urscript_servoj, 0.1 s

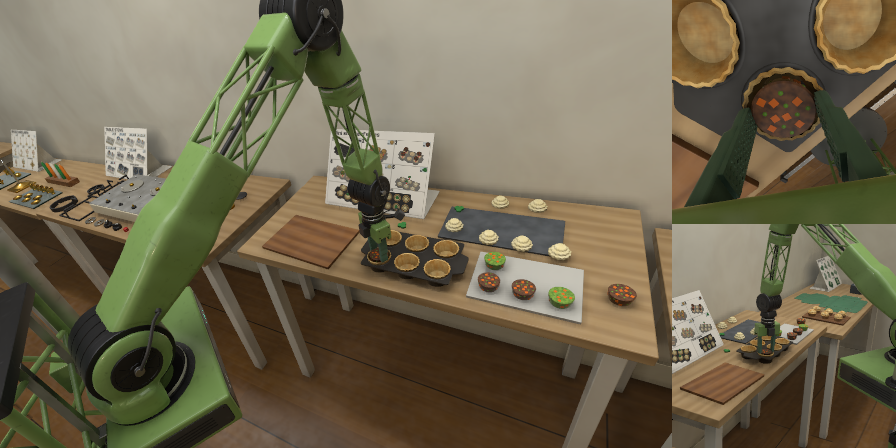R joints -16 50 122 0 8 20, 707 181 49, 0 0 -100, -9 -100 0, 56. Torso joints 816. Base. Camera 264 -588 822, 32 75 -58, 85 -50 -18
servoj([-0.2727, 0.8805, 2.1218, 0.0082, 0.1383, 0.3563])
rq_move(118)
set_torso([0.816])
set_base([0.000, 0.000, 0.0000])

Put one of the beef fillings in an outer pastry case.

rq_move(81)
